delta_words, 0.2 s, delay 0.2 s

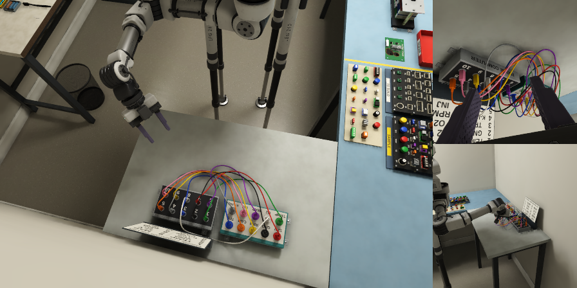R -231 771 378, 40 80 -45, 75 0 66, 57. Base. Camera 952, -5 92 40, 100 5 0

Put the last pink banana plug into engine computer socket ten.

R right 12 up 13 away 51 tipaway 0
